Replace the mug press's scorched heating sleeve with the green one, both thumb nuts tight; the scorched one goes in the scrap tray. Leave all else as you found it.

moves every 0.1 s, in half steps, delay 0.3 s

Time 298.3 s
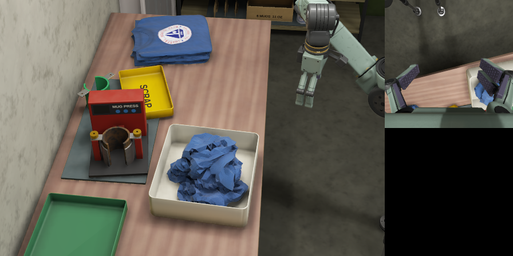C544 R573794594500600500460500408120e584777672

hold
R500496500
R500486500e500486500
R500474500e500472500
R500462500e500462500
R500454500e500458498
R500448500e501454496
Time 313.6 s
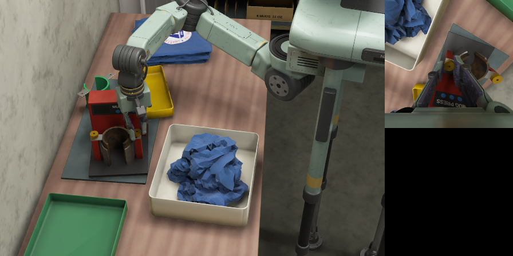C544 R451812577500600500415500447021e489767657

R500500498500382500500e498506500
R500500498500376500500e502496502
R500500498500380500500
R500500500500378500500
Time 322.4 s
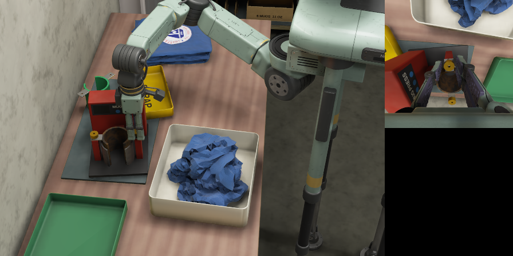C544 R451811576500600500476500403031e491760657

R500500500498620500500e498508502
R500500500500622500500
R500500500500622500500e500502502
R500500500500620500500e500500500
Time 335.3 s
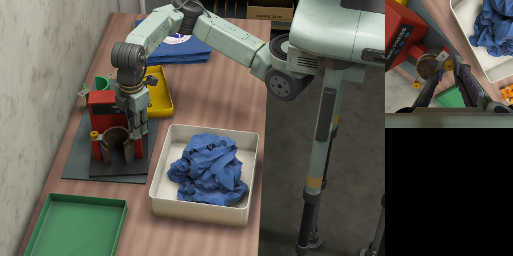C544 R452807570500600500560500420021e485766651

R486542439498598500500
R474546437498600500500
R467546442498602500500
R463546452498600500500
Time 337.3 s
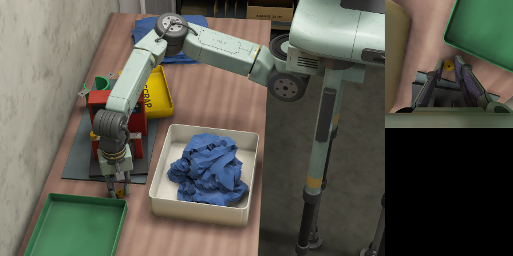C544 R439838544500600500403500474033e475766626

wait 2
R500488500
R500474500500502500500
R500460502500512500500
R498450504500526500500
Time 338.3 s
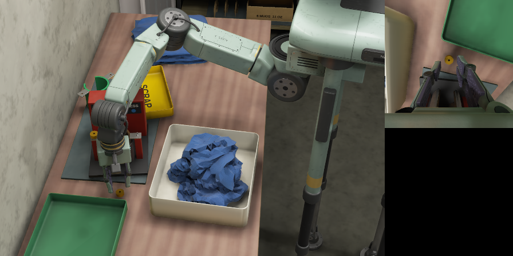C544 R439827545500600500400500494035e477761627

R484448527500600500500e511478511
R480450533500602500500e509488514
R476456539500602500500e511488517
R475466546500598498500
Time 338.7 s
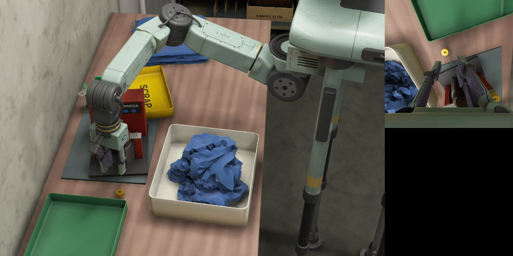C544 R436813550499600500426500567035e478758629

R473474546500600500500e509494522
R473480546500602500500e505500520
R476488541500600500500e509490516
R478488537500602500500e511486511
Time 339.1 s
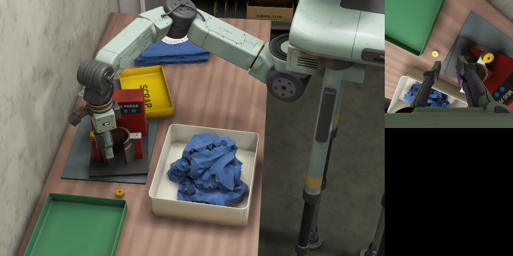C544 R431806558500600500482500598035e481756633

R480490531500600500500e503502510
R482492529500600498500e502500508
R484494529500602500500e506490508
R484496529502602500500e502502508
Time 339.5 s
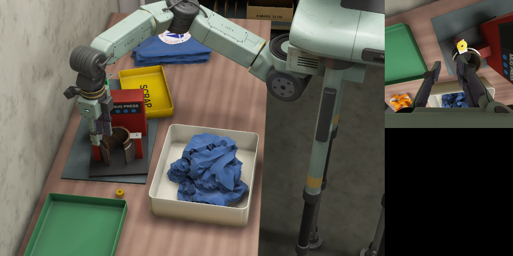C544 R426804567500600499560500580035e482755636

R484500529500602500500e501508510
R484508527500600500500e505500510
R489512519500592500500
R494516508500582500500
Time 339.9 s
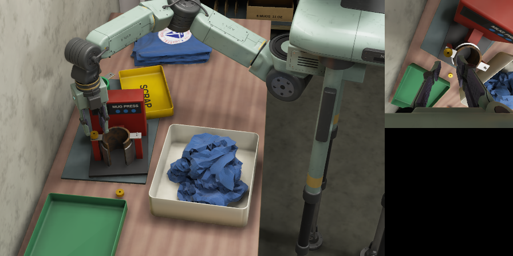C544 R422803573500600500599500517035e483755638

R498516504500558500500
R500512502500534500500
R500506500500514500500
hold
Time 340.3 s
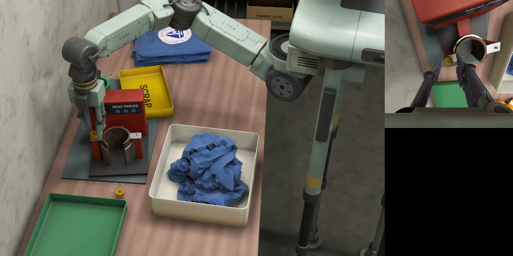C544 R421807575500600500594500466035e484753639

hold
R500498500500500500500
R500500500
R500508500
R500516500
R498516502
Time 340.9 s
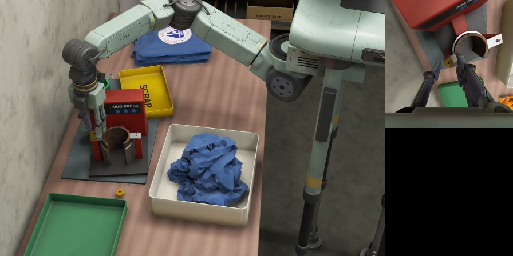C544 R421807575500600500593500462035e484753639

R498514502
R500512500
R502510500
R500506500
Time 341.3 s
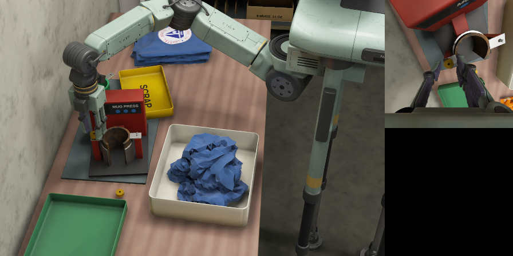C544 R421810575500600500593500462035e484754640

R500504500500500500478
hold
hold
hold
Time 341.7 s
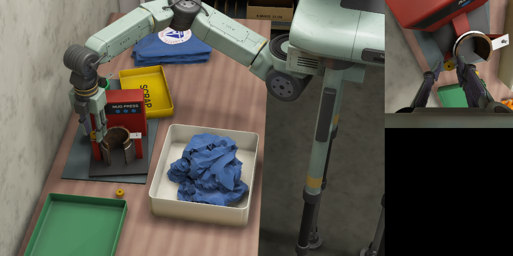C544 R421812575500600500593500462034e484755640

hold
hold
hold
hold
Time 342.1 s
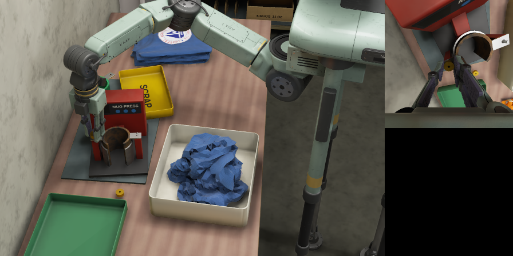C544 R421812575500600500593500462021e484755640

R500500500500492500500
R500500500500450500500
R500500500500406500500
R500500500500386500500
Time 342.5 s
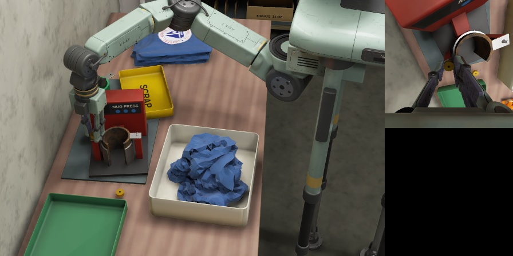C544 R421812575500600500593500463021e484755640

R500500500500378500500
R500500498500376500500
R500500498500378500500
R500500500500380500500
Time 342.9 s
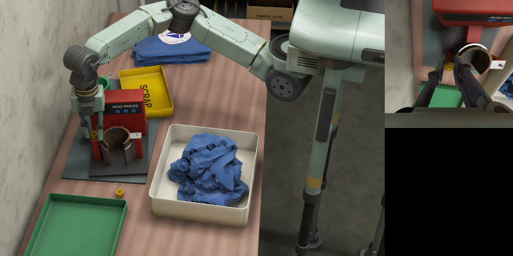C544 R421812575500600500596500528021e482759641

R500500500500380500500
R502500500500380500500
R502500500500380500500
R502500500500378500500
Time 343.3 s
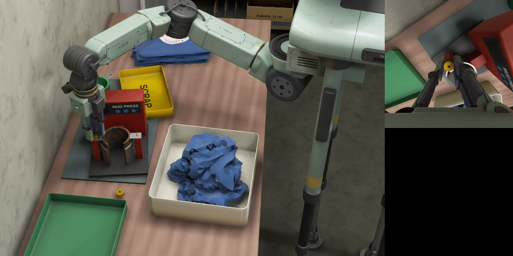C544 R421812575500600500537500593021e481764641

R502500500500380500500
R502500500500380500500
R502500500500378500500e494520500
R502500500500378500500e498510502
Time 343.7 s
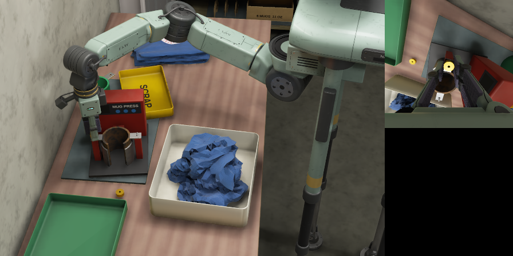C544 R421812575500600500442500582021e480767642

R500500502500378500500e502492502
R500500502500378500500
R500500502500378500500
R500500502500380500500
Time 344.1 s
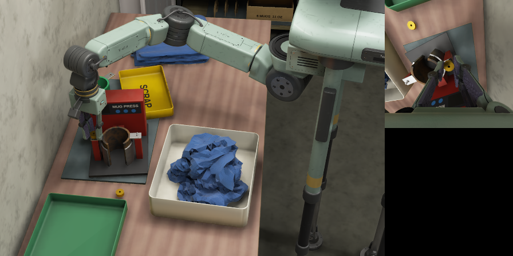C544 R421812575500600500400500506021e479769642

R500500502500380500500e502492500
R500500502500380500500
R500500502500378500500
R500500502500380500500
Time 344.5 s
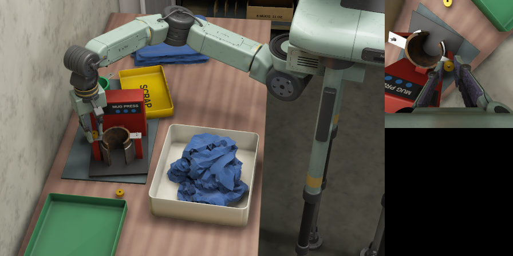C544 R421812575500600500425500434021e479769642

R500500500500380500500
R498500500500378500500
R498500500500388500500
R498500500500430500500
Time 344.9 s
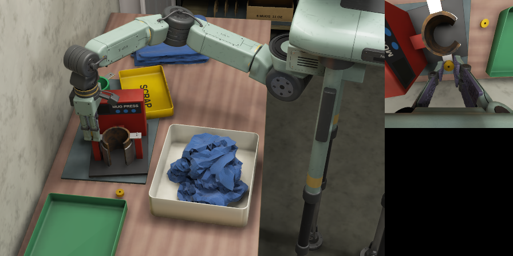C544 R421812575500600500504500400021e479771642

hold
hold
hold
R498500500500500502510
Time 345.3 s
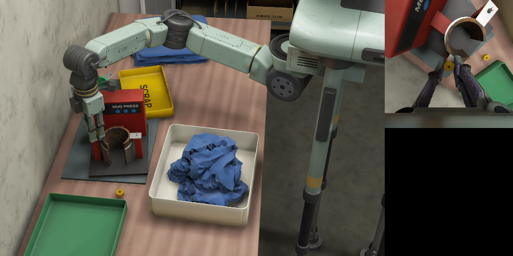C544 R421812575500600500564500423021e478772641

hold
R500500500
hold
R500500500500528500500
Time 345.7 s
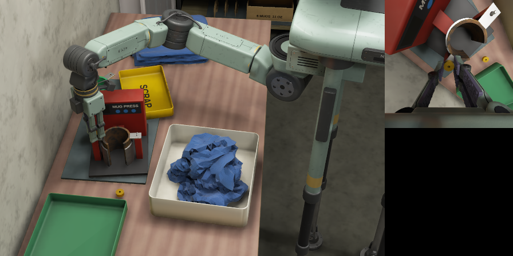C544 R421811575500600500565500424026e478772642

R500500500500574498500
R500500500500608498500
R502500500500620500500
R500500500500620500500
